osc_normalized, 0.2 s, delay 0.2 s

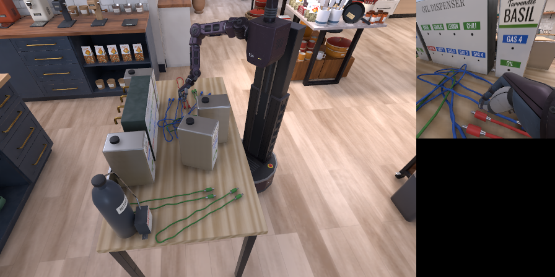R 417 -321 923, 37 55 -75, 85 -53 3, 0, tips 12 35 105, 15 41 105, 5 36 59, -8 34 53, -17 33 48. Base. Camera 1145 716 1830, -47 -52 -71, -74 68 0

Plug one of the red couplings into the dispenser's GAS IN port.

[0.000, 0.000, 0.000, 0.000, 0.000, 0.000, 0.58, -0.002, -0.051, 0.006, -0.005, 0.051, 0.002, 0.000, -0.001, 0.006, 0.000, 0.000, 0.000, 0.000, 0.000, 0.000, 0.000, 0.000, 0.000]
